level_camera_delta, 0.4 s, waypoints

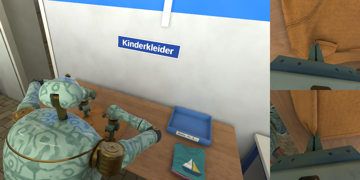R -108 825 744, -7 99 -14, 41 16 90, 4. L -340 824 950, 0 100 0, 61 0 -79, 2. Base. Camera 1665, 3 51 86, 100 -6 0

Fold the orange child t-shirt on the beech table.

R502509504500500500498 L500510499500500500498 B500500500
